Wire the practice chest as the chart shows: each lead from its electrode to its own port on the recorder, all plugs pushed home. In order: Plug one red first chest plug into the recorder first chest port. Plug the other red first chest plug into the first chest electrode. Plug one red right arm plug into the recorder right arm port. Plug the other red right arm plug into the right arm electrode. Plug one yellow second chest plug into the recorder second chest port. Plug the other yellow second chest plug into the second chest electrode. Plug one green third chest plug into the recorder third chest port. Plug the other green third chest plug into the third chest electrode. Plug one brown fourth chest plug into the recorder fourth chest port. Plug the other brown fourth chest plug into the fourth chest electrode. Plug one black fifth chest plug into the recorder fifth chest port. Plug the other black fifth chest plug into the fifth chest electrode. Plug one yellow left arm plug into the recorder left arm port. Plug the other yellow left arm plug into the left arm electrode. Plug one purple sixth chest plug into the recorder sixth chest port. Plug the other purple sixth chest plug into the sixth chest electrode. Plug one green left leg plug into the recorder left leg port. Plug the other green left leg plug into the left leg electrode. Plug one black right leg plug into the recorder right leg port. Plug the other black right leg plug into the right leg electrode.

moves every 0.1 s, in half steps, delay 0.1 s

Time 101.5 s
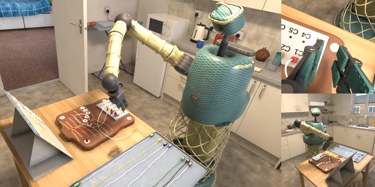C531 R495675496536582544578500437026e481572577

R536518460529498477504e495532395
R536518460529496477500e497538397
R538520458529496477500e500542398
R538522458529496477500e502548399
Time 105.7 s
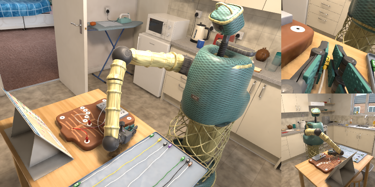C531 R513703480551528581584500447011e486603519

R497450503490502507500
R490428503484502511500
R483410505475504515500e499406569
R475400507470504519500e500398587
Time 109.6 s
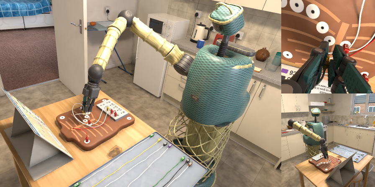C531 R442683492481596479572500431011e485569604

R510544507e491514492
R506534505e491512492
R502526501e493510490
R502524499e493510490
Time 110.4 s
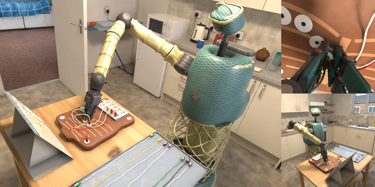C531 R443694492479595478572500431011e482573601

R500522500
R500516500
R501508502
R500502500
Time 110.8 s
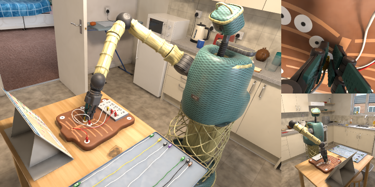C531 R443694492479595478572500431011e482573601

R500500500
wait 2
R500502500502500499510
R500502500502500499508
hold
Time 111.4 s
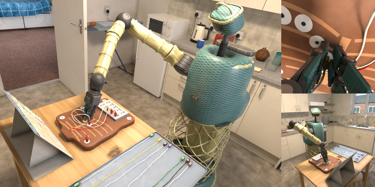C531 R443694492480596479572500431011e482573600

hold
R501502502
hold
R500498500500500500500
hold
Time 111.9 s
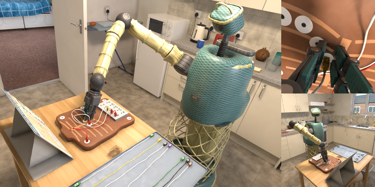C531 R443695493480596480572500431019e482573601

R502492499
R502484499
R506464500501500498500
R511440501507500494500e511484516
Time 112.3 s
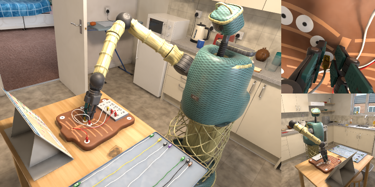C531 R443692493481596480572500431019e483571602

R518422499513500488500e512478507
R526414495520502482500e513472488
R538422489524502476500e511470468
R556442484526502474500e508474450
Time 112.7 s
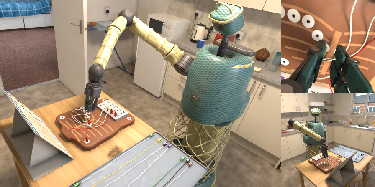C531 R448676492490599490572500430019e486566600

R571470479528502473503e504480436
R585494477528502473500e500488427
R593508475528502473504e496496422
R597512474528502473500e496502420
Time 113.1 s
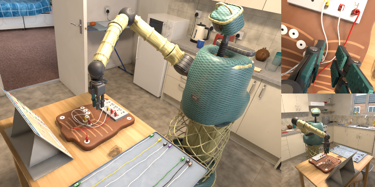C531 R464671488509599509571500429024e487562586

R597514476527502471500
R597514476527502471500
R595514475527502471503e495518418
R595516475527502471500e494526421
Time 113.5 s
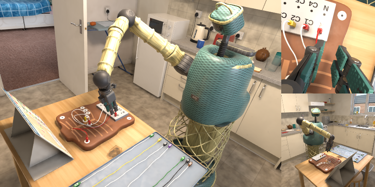C531 R486674483531590530570500428027e486564569

R595516475527502471500e496530420
R594516473527502471500e496534420
R596516472527502471504e496538422
R595518475525502472500
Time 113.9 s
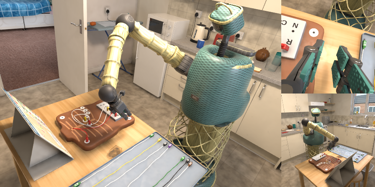C531 R507677477548574546569501428031e486570552

R593520475525504472500
R595520475527504469500
R591522476525502472503e498560430
R583526478525502472500
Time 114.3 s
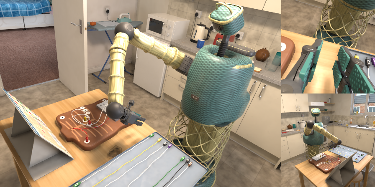C531 R527681472562553558568501427034e486580536

R571532486523502472500
R550542492520502475500
R530544497517502480500
R515536502511502488500
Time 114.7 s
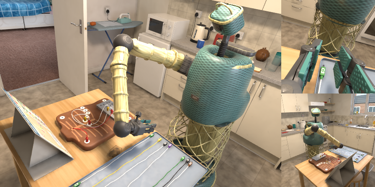C531 R538688470570533564567500426034e486595525

R505522503507500494500
hold
hold
R500500500
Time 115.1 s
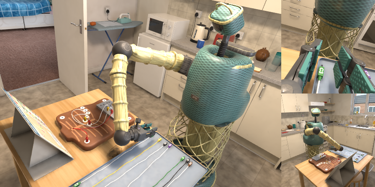C531 R539692470571528565567501426034e486598523

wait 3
R500500500
hold
hold
R503510503499500498494
R504520505499500498487e494516502
R504530507e495522497
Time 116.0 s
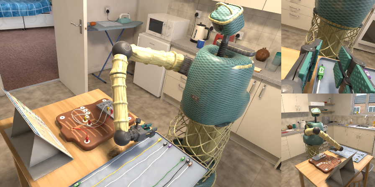C531 R539695470571527565567500426021e485600523

R506532505e497518497
R506524505501498502500e498518494
R503514503e499512496
R502506501e499506498
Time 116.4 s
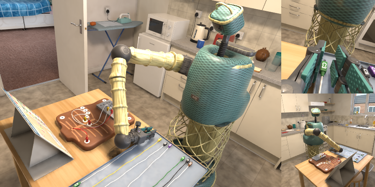C531 R540700471570527565568500427021e485604522

hold
R500500500
R500500500500500500493
hold
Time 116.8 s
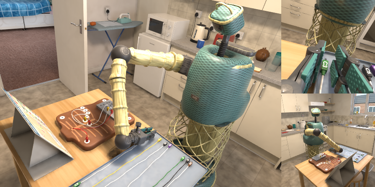C531 R540700472570527565568500427019e485604522

hold
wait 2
R500502500
R501504498500500500486
hold
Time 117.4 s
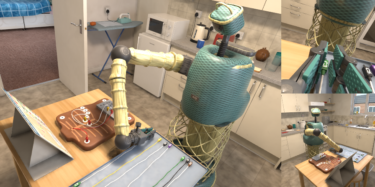C531 R540700471570527566568500427014e485604522

hold
hold
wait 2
R500490500
R500476500498500501500
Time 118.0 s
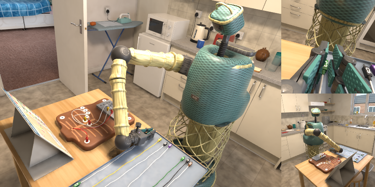C531 R540700471570527566568500427011e485604522

R500450500495500504500
R502428499492500509500
R501410498486500515500e511410538
R499398498481498520500e516396549
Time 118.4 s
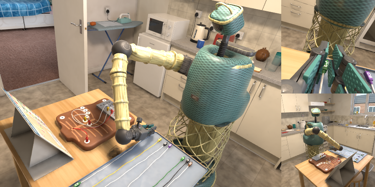C531 R540688471569534564568500427011e486590527

R500392500479498523500e524390553
R500390500478498523500e529390558
R501390498478498523500e534396561
R502392499478498525500e537402562
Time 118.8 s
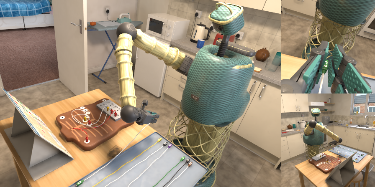C531 R540662471559558556569500428011e492566540

R502392501476498526500e542406565
R500394500476498524500e544412566
R499398498476498524500e546422564
R499404498476496526500e546430564
